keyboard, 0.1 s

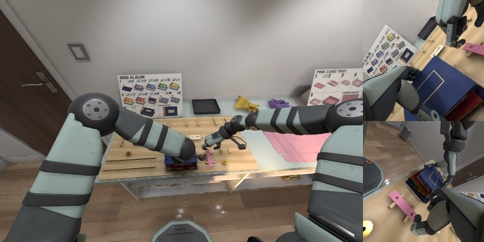R 148 547 338, 0 100 1, -100 0 -7, 20, tips 14 16 91, 14 62 92, 6 36 62, -9 34 55. L -2 541 316, 0 100 2, 8 3 -100, 81, tips 13 23 96, 18 -94 101, 4 -91 105, -11 -92 101. Base. Camera 615, 0 71 71, 100 0 0

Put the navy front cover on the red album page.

L> d1 r1 s1
